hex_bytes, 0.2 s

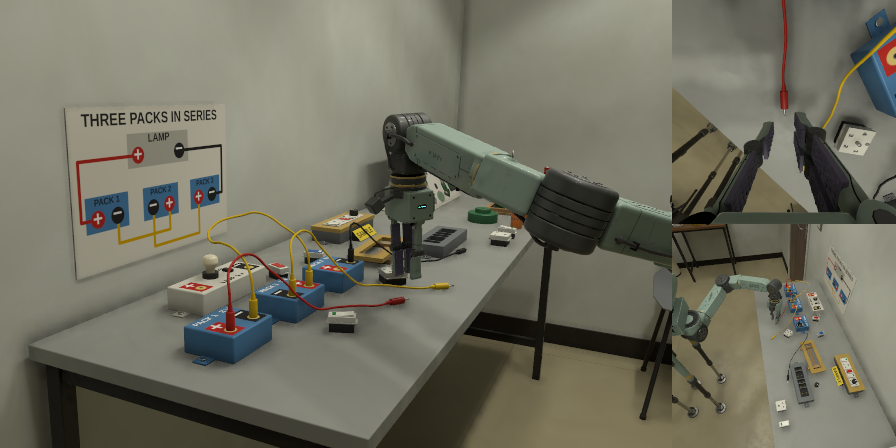R 142 318 1111, 6 100 3, -46 0 89, 25. Base. Camera 388, 0 21 98, 100 -2 0

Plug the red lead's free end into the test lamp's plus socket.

8F38028947FB8027AAC9B800800800
